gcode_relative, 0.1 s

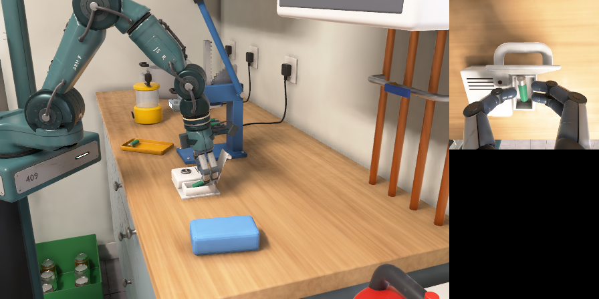R 474 168 947, 9 10 -99, 72 -69 -1, 19, tips 0 -17 108, 10 16 109, -10 16 109. Camera 913 -640 1345, -41 85 -34, 90 44 0

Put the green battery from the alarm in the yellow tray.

G91 G1 X1.3 Y-0.8 Z-2.4 A0.0 B0.0 C0.0 S19.0
